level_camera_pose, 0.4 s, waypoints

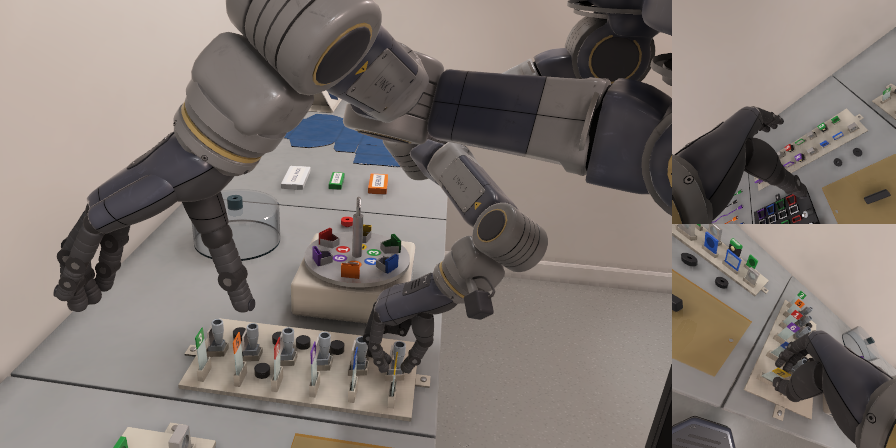R 89 535 658, -5 100 1, -97 -5 23, 14, tips 15 32 124, 23 62 126, 6 61 126, -10 40 66, -22 39 60. L -126 253 395, 0 100 0, 98 0 -18, 96, tips 15 12 123, 21 -106 124, 4 -106 125, -13 -107 122, -28 -104 102. Base. Camera 612, 1 44 90, 100 -1 0
R522634414495600501403495523014t500500500i500500500m500500500r500500500l500500500 L468563349500600500598500482096t500500500i500500500m500500500r500500500l500500500 B500500500

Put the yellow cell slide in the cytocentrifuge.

hold
